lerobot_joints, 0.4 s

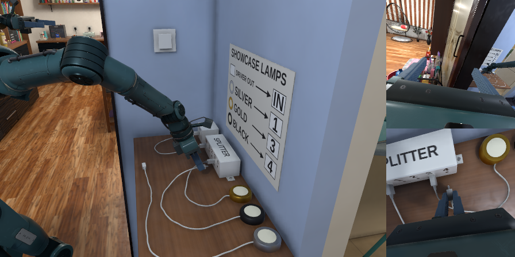R joints 4 106 -45 90 -96 35 57, 334 -678 903, 24 -33 -91, -79 -61 2, 12. L joints 59 44 -23 101 -76 55 -22, 539 145 1296, 46 -88 -7, -89 -47 1, 110. Torso joints 429. Base. Camera -399 -995 1400, 82 38 -42, 42 -91 0
{"right_j1.pos": 4.1, "right_j2.pos": 105.9, "right_j3.pos": -45.1, "right_j4.pos": 89.9, "right_j5.pos": -96.0, "right_j6.pos": 35.3, "right_j7.pos": 57.2, "right_grip.pos": 11, "left_j1.pos": 58.9, "left_j2.pos": 43.8, "left_j3.pos": -22.7, "left_j4.pos": 101.0, "left_j5.pos": -76.3, "left_j6.pos": 54.9, "left_j7.pos": -22.4, "left_grip.pos": 100, "t1.pos": 429.4, "forward.pos": 0.0, "left.pos": 0.0, "turn_left.pos": 0.0}

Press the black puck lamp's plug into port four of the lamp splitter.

{"right_j1.pos": 3.7, "right_j2.pos": 103.9, "right_j3.pos": -43.5, "right_j4.pos": 87.5, "right_j5.pos": -96.7, "right_j6.pos": 36.6, "right_j7.pos": 57.0, "right_grip.pos": 0, "left_j1.pos": 58.9, "left_j2.pos": 43.8, "left_j3.pos": -22.7, "left_j4.pos": 101.0, "left_j5.pos": -76.3, "left_j6.pos": 54.9, "left_j7.pos": -22.4, "left_grip.pos": 100, "t1.pos": 429.5, "forward.pos": -0.1, "left.pos": -0.1, "turn_left.pos": 0.0}
